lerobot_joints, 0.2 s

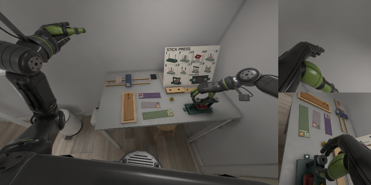R joints 100 71 -111 96 124 -56 -62, 448 -313 125, 0 -1 -100, 30 95 -1, 36, tips 15 21 124, 24 72 126, 7 72 125, -10 40 66, -21 39 60. L joints 38 35 8 137 25 -88 111, 492 299 457, 85 -53 -5, -53 -85 4, 96, tips 15 12 123, 21 -106 124, 4 -106 125, -13 -107 122, -28 -104 102. Torso joints 464. Base. Camera 98 6 577, 63 6 -77, 10 -100 0
{"right_j1.pos": 99.5, "right_j2.pos": 71.0, "right_j3.pos": -111.3, "right_j4.pos": 95.9, "right_j5.pos": 124.2, "right_j6.pos": -55.8, "right_j7.pos": -61.7, "right_grip.pos": 37, "right_thumb_x.pos": 15.1, "right_thumb_y.pos": 21.4, "right_thumb_z.pos": 124.4, "right_index_x.pos": 23.9, "right_index_y.pos": 71.8, "right_index_z.pos": 125.5, "right_middle_x.pos": 6.7, "right_middle_y.pos": 71.9, "right_middle_z.pos": 125.3, "right_ring_x.pos": -9.8, "right_ring_y.pos": 39.8, "right_ring_z.pos": 65.9, "right_little_x.pos": -21.5, "right_little_y.pos": 39.0, "right_little_z.pos": 59.6, "left_j1.pos": 38.4, "left_j2.pos": 35.3, "left_j3.pos": 8.4, "left_j4.pos": 137.0, "left_j5.pos": 24.9, "left_j6.pos": -87.9, "left_j7.pos": 110.7, "left_grip.pos": 100, "left_thumb_x.pos": 15.0, "left_thumb_y.pos": 12.0, "left_thumb_z.pos": 123.1, "left_index_x.pos": 21.1, "left_index_y.pos": -105.6, "left_index_z.pos": 124.2, "left_middle_x.pos": 4.0, "left_middle_y.pos": -106.2, "left_middle_z.pos": 125.3, "left_ring_x.pos": -12.6, "left_ring_y.pos": -106.9, "left_ring_z.pos": 121.5, "left_little_x.pos": -28.2, "left_little_y.pos": -104.4, "left_little_z.pos": 102.2, "t1.pos": 463.8, "forward.pos": 0.0, "left.pos": 0.0, "turn_left.pos": 0.0}

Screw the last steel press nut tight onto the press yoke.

{"right_j1.pos": 97.4, "right_j2.pos": 62.8, "right_j3.pos": -109.8, "right_j4.pos": 84.5, "right_j5.pos": 132.3, "right_j6.pos": -72.4, "right_j7.pos": -88.0, "right_grip.pos": 37, "right_thumb_x.pos": 15.0, "right_thumb_y.pos": 21.3, "right_thumb_z.pos": 124.5, "right_index_x.pos": 24.0, "right_index_y.pos": 72.5, "right_index_z.pos": 125.5, "right_middle_x.pos": 6.7, "right_middle_y.pos": 72.4, "right_middle_z.pos": 125.3, "right_ring_x.pos": -9.9, "right_ring_y.pos": 39.9, "right_ring_z.pos": 65.5, "right_little_x.pos": -21.4, "right_little_y.pos": 39.6, "right_little_z.pos": 58.9, "left_j1.pos": 38.4, "left_j2.pos": 35.4, "left_j3.pos": 8.4, "left_j4.pos": 137.0, "left_j5.pos": 24.9, "left_j6.pos": -87.9, "left_j7.pos": 110.7, "left_grip.pos": 100, "left_thumb_x.pos": 15.0, "left_thumb_y.pos": 11.9, "left_thumb_z.pos": 123.1, "left_index_x.pos": 21.1, "left_index_y.pos": -105.6, "left_index_z.pos": 124.2, "left_middle_x.pos": 4.0, "left_middle_y.pos": -106.2, "left_middle_z.pos": 125.3, "left_ring_x.pos": -12.6, "left_ring_y.pos": -106.9, "left_ring_z.pos": 121.5, "left_little_x.pos": -28.2, "left_little_y.pos": -104.4, "left_little_z.pos": 102.2, "t1.pos": 463.6, "forward.pos": 0.0, "left.pos": 0.1, "turn_left.pos": 0.0}
